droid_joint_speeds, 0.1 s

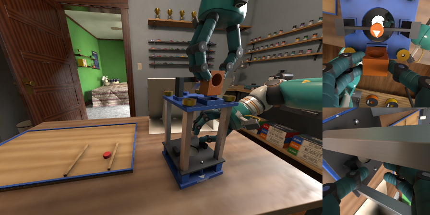R joints 72 33 -56 59 -59 71 97, 528 13 98, -23 78 -58, -17 56 81, 22, tips 0 -20 145, 12 19 146, -12 19 146. L joints 112 37 -74 86 -74 96 21, 458 7 285, -3 2 -100, 61 -79 -3, 30, tips 0 22 144, 12 -24 146, -12 -24 147. Torso joints 468. Base. Head 19 17. Camera 196 31 283, 90 32 -30, 33 -94 0

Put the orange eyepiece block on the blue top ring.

[0.00, -0.01, 0.00, -0.03, 0.00, 0.01, -0.02, 0.80, 0.000, 0.000, 0.000, 0.000, 0.000, 0.000, 0.000, 0.000, 0.000, -0.05, -0.18, -0.06, -0.31, 0.07, 0.12, -0.16, 0.88, 0.000, 0.000, 0.000, 0.000, 0.000, 0.000, 0.000, 0.000, 0.000, 0.000, 0.000, 0.000, 0.00, 0.00, 0.00]
